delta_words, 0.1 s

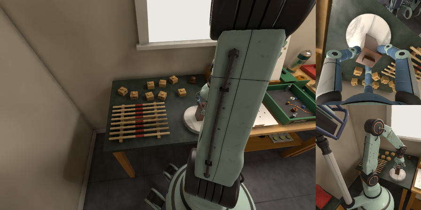R 239 549 431, 0 100 1, -99 0 -12, 47, tips 0 -29 146, 28 16 146, -29 17 146. Base. Head -52 51. Camera 682, 0 78 63, 100 0 0

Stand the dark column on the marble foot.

R down 1 close 1t500499500i501500500m499500500 B500500500
